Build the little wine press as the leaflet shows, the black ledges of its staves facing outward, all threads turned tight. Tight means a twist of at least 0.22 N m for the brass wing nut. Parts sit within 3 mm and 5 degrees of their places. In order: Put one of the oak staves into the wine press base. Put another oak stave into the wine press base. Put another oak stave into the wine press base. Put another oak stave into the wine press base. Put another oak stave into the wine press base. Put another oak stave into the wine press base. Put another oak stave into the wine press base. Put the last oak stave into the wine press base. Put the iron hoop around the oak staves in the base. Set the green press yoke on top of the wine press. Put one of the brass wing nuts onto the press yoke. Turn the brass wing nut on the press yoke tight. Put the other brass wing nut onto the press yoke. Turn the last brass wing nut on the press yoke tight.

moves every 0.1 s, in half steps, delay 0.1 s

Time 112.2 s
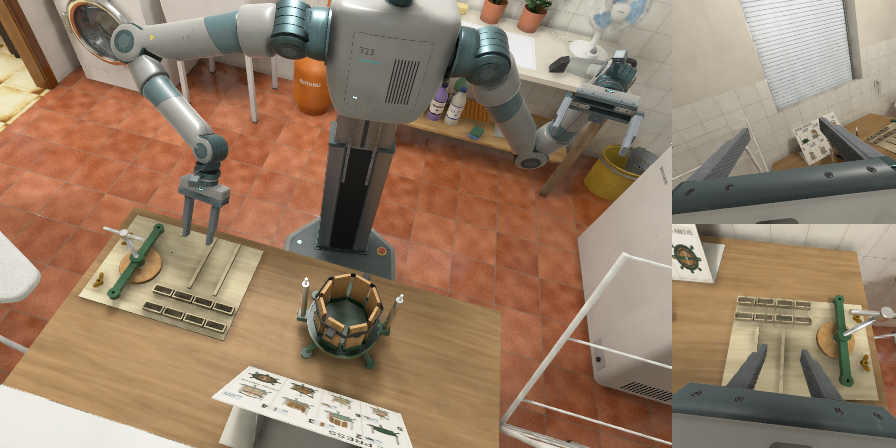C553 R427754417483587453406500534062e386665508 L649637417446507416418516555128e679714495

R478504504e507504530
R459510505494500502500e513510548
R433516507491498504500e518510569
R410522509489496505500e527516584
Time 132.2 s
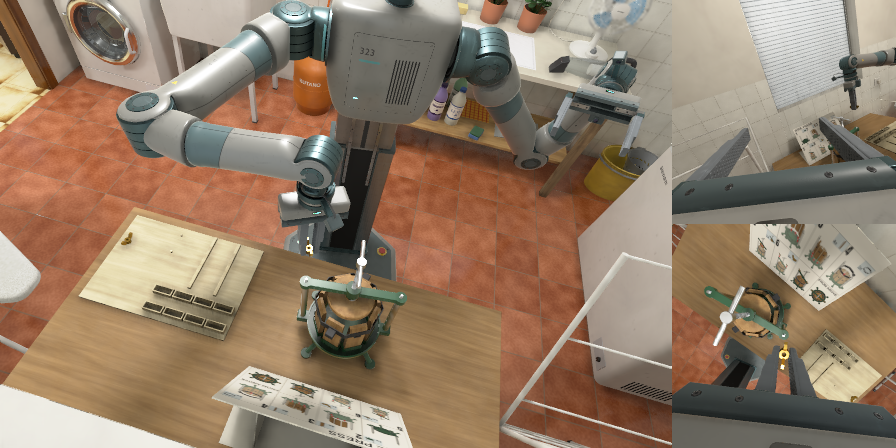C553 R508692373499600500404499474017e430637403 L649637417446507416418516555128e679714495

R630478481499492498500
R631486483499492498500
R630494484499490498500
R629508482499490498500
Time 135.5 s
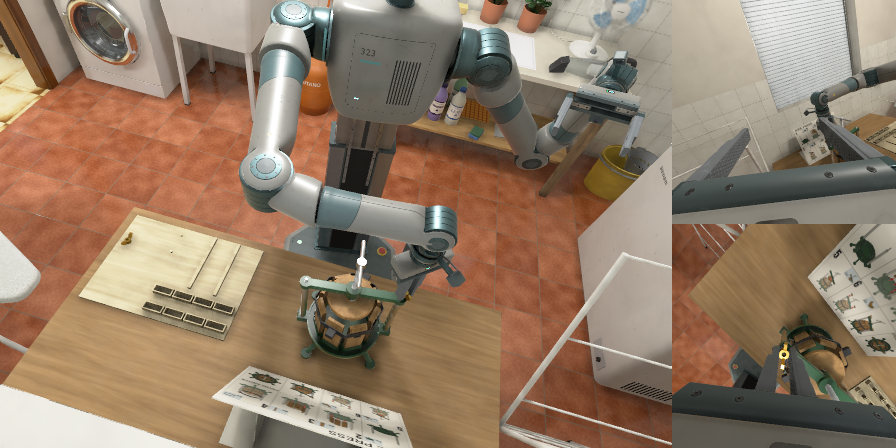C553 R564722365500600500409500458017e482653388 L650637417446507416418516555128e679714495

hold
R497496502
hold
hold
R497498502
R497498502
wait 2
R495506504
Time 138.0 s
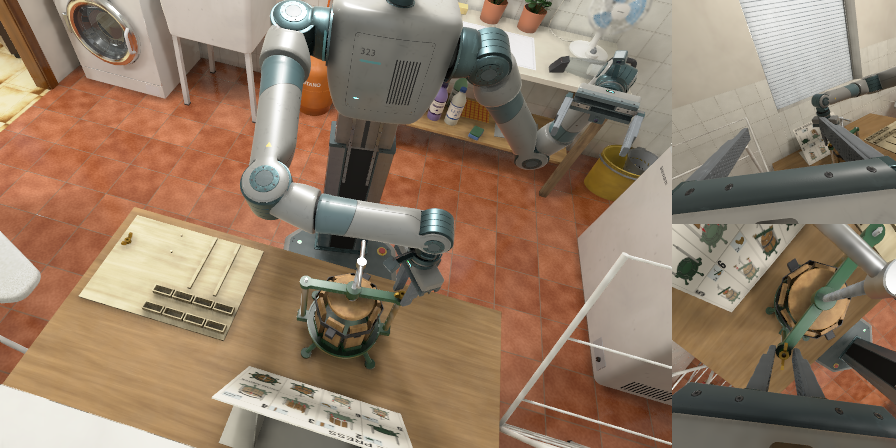C553 R563725365499600500466500594047e482663390 L650637417446507416418516555128e679714495

R501494504
R501482504
R500472503
R497474502
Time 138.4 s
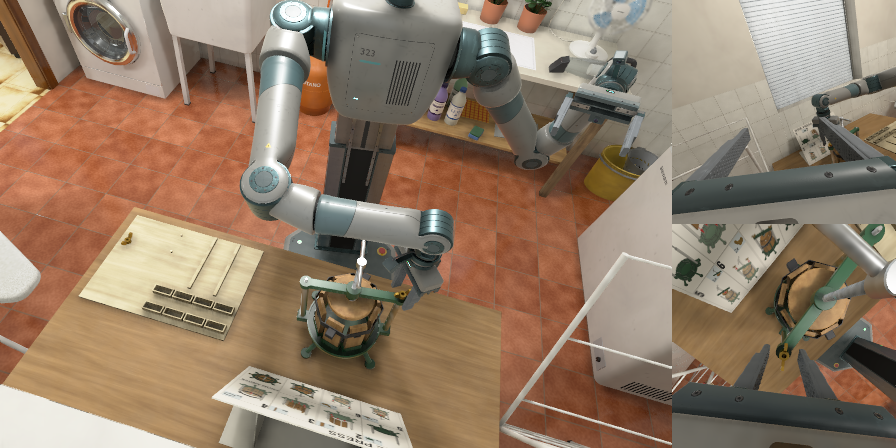C553 R563724365499600500467500594052e482663390 L650637417446507416418516555128e679714495

hold
hold
hold
R533498501499484498500
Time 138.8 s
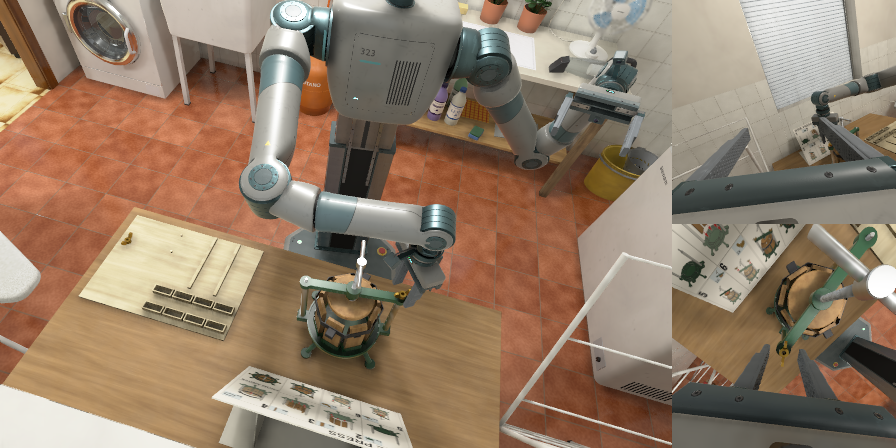C553 R563721365500600500467500594052e482661390 L650637417446507416418516555128e679714495

R566498496499470498500
R573496474500462500500
R553496451500460500500
R512498439500460500500
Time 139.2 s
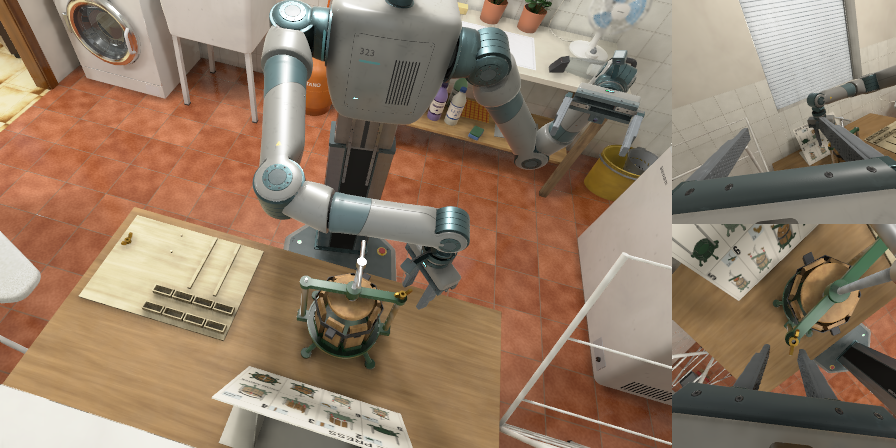C553 R572721364500600500454500589052e491659389 L649637417446507416418516555128e679714495

R477498442499458498500
R444498461499458498500
R429498485497458500500
R439500528497460500500
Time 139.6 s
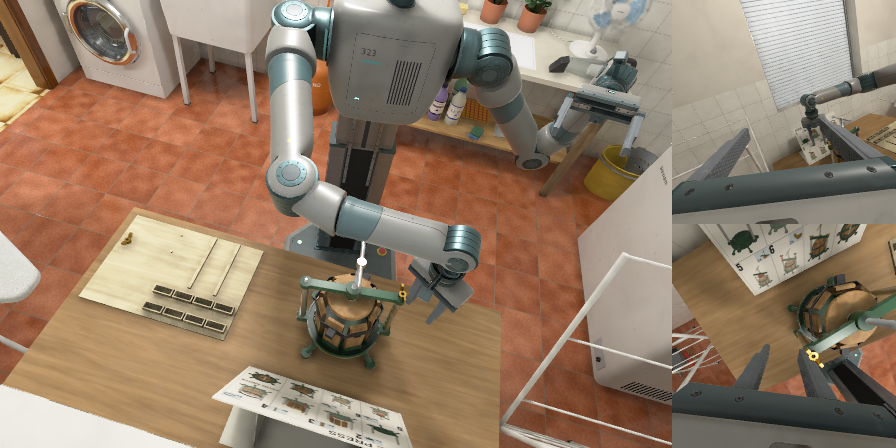C553 R573721354500600501435499576052e493656389 L650638417446507416418516555128e679714495

R461500566499460498500
R494500586500458500500
R526498585501458502500
R557498567501458502500
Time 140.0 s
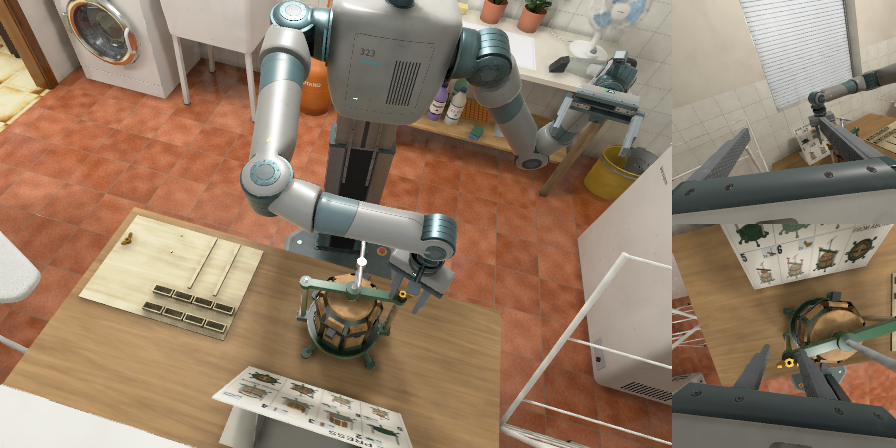C553 R564721361501600499416501554052e482657389 L649637417446507416418516555128e679714495

R575498542501460502500
R569498499500460500500
R549498462500460500500
R517498438500458497500
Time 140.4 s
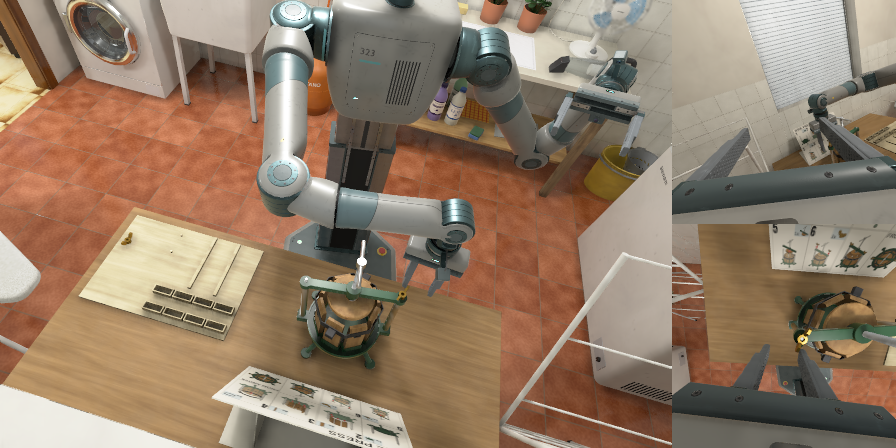C553 R575722369499600500405500531052e492656389 L650637417446507416418516555128e679714495

R487498438500458497500
R452498456499458498500
R429498485497460500500
R427498526497460500500
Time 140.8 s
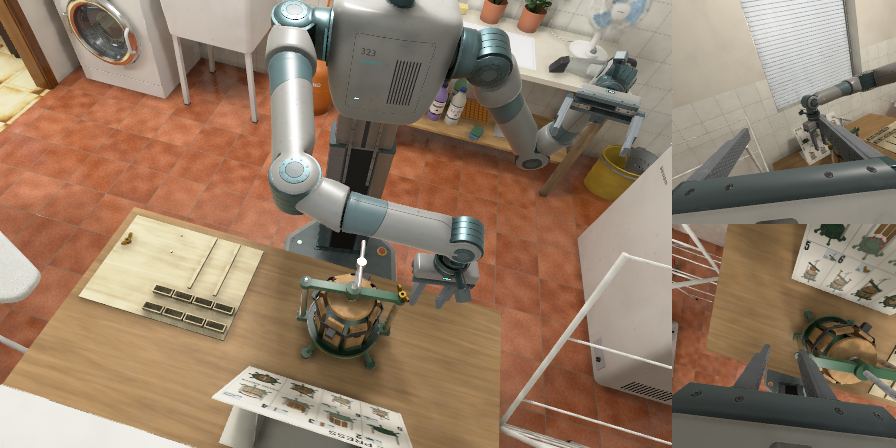C553 R575722359500600501400500505052e494654388 L650638417446507416418516555128e679714495

R442498560500460500500
R470500587500458500500
R499500593501458502500
R534500574501458502500
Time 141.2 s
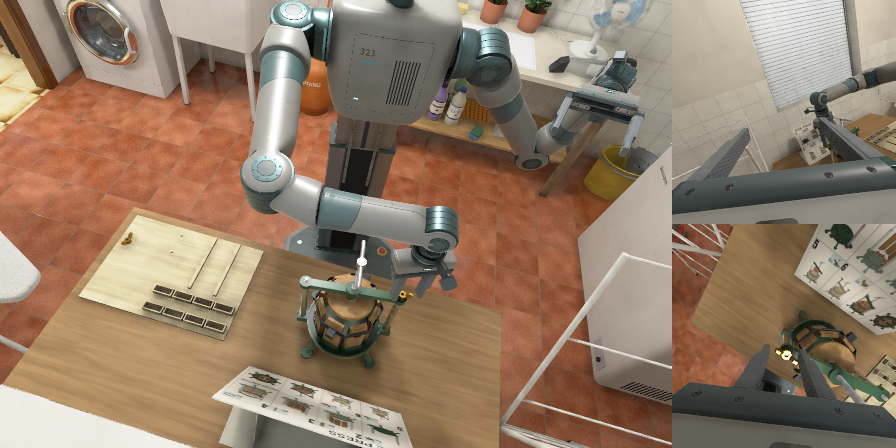C553 R565722366501600499402501480052e482654388 L649637417446507416418516555128e679714495

R561498542501460502500
R565498504500460500500
R553498471500460500500
R526498444500458500500
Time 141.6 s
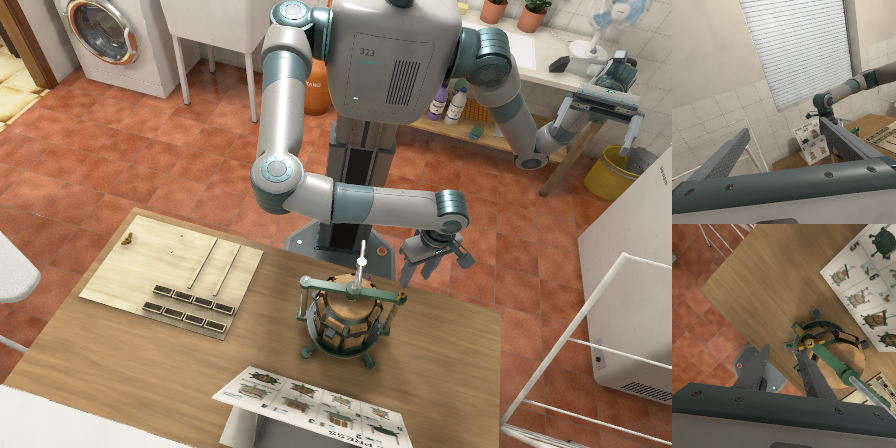C553 R573722375500600500410500456052e489654388 L650637417446507416418516555128e679714495

R496498434502458499500
R458498449499458498500
R426498477499460498500
R415498516497460500500
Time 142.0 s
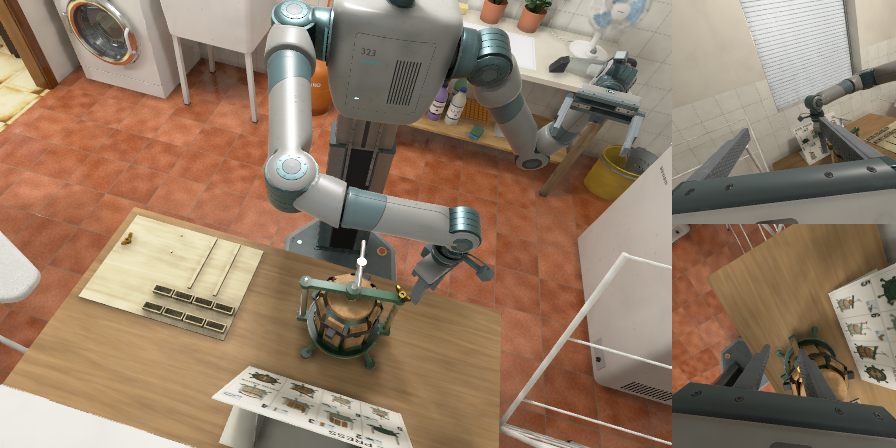C553 R576722366499600501423500437052e492652388 L650637417446507416418516555128e679714495

R422498545499460498500
R446498572500458500500
R477500584500458500500
R519500570501458502500
